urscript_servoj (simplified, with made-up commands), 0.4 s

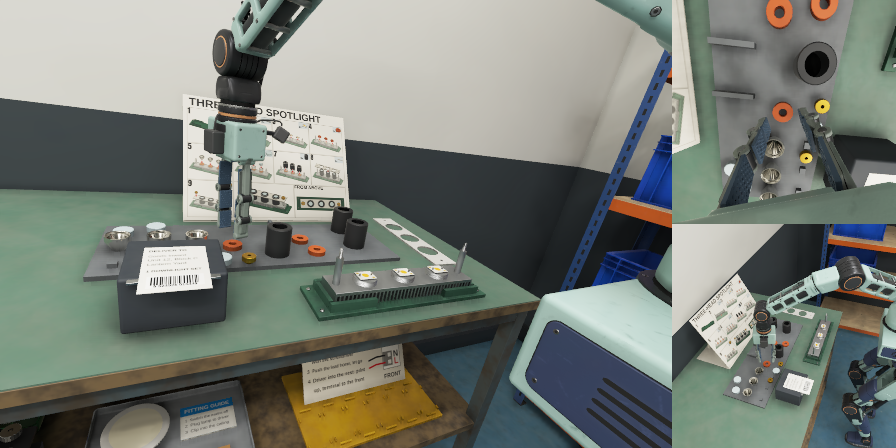R joints -39 57 -19 68 19 58 87, 582 294 63, 0 -1 -100, -94 -35 0, 48. Torso joints 363. Base. Camera -16 397 291, 83 -45 -33, -42 -90 15
servoj([-0.6731, 1.0018, -0.3316, 1.1896, 0.3253, 1.0047, 1.5252])
rq_move(167)
set_torso([0.363])
set_base([0.000, 0.000, 0.0000])

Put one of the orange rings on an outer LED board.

servoj([-0.6642, 1.0339, -0.3239, 1.1875, 0.3312, 0.9729, 1.5180])
